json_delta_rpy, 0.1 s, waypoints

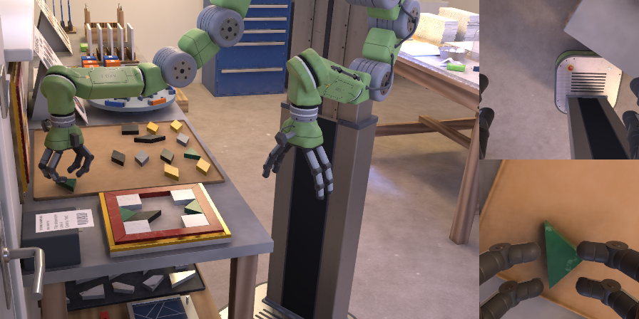R 566 -348 29, 0 0 -100, -100 -4 0, 29, tips 18 -22 131, 18 22 130, -18 23 130, -18 -22 131. L 330 205 137, 0 0 -100, 0 -100 0, 126, tips 18 74 147, 18 -74 147, -18 -74 147, -18 74 147. Base. Camera 1304 841 682, -71 -59 -40, -65 76 5

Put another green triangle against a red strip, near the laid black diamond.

{"right": {"position": {"x": -0.8, "y": 0.9, "z": -9.1}, "thumb": {"thumb_x": 0.0, "thumb_y": -0.1, "thumb_z": 0.8}, "index": {"index_x": 0.0, "index_y": 0.7, "index_z": -0.1}, "middle": {"middle_x": 0.0, "middle_y": -1.1, "middle_z": -0.3}, "ring": {"ring_x": 0.0, "ring_y": -0.1, "ring_z": -0.1}}, "left": {"position": {"x": 0.3, "y": -0.4, "z": 0.1}}, "base": {"forward": -0.5, "left": -0.2, "turn_left": 0.0}}
